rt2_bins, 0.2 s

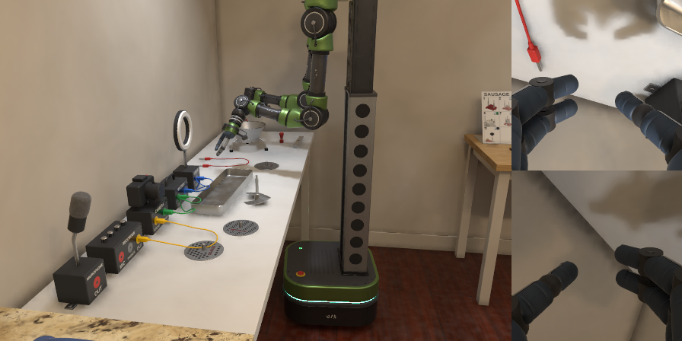R 394 -537 158, 2 -66 -75, 63 59 -50, 31, tips 0 -25 146, 12 23 147, -12 23 147. L 527 161 115, 54 -3 -84, -12 99 -12, 31, tips 0 24 145, 12 -24 146, -12 -24 147. Base. Camera 148 2039 653, 11 -94 -32, -99 -10 -3

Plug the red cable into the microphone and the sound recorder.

0 130 98 145 128 111 116 192 128 128 128 128 128 128 128 128 128 144 91 123 129 140 126 192 128 128 128 128 128 128 128 128 128 128 128 128
